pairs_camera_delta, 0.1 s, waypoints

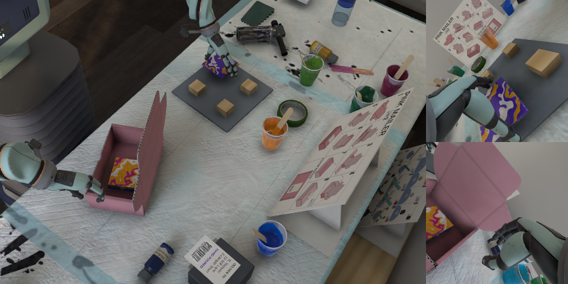R -290 126 1022, 16 57 80, 98 -4 -17, 34, tips 13 16 105, 18 62 105, 3 62 105. L 17 -256 1460, -5 57 82, -75 -57 35, 81, tips 13 12 103, 20 -108 94, 3 -108 100. Base. Camera 1089, 5 -57 -82

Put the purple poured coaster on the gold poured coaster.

R: position x=+0 y=+0 z=+0 rotation rx=-0.1 ry=-0.5 rz=-0.7 grip=-1 thumb thumb_x=+0 thumb_y=+0 thumb_z=+0 index index_x=+0 index_y=+0 index_z=+0 middle middle_x=+1 middle_y=+0 middle_z=-1 | L: position x=+0 y=+0 z=+0 rotation rx=-0.1 ry=+0.1 rz=-0.1 thumb thumb_x=-2 thumb_y=-18 thumb_z=+3 index index_x=+0 index_y=+0 index_z=+0 middle middle_x=+0 middle_y=+12 middle_z=+4 | base forward=+0 left=+0 turn_left=+0.0
